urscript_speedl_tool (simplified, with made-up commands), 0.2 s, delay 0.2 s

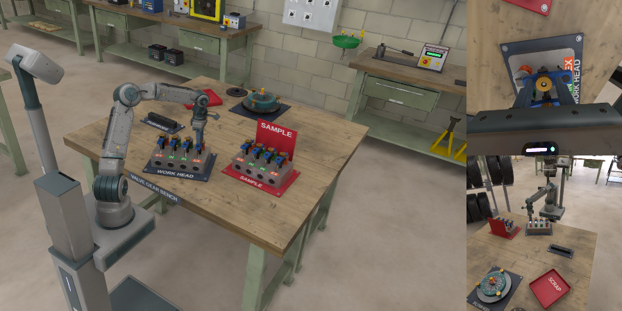R -113 917 1528, 0 100 -1, -19 -1 -98, 39. Base. Camera 2050, 3 55 83, 100 -6 0

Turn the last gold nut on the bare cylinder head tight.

speedl(in_tool([0.002, -0.002, 0.000, -0.01, 0.02, -2.03]), a=5)
rq_move(164)
set_base([0.000, 0.000, 0.00])
